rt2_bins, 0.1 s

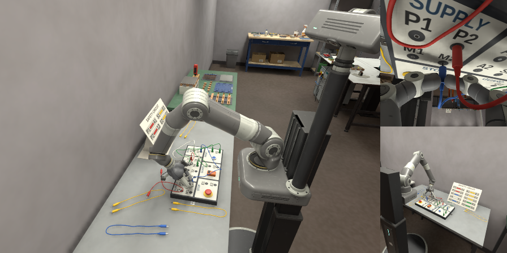R 397 -49 919, -63 -16 -76, 26 -96 -1, 4, tips 0 -16 159, 30 126 156, 0 11 161, -30 126 155. Base. Camera 303 886 1844, 10 -85 -51, -99 -13 2

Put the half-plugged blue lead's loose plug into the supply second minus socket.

0 128 128 127 128 128 128 255 128 128 128 128 128 128 128 128 128 128 128 128 128 128 128
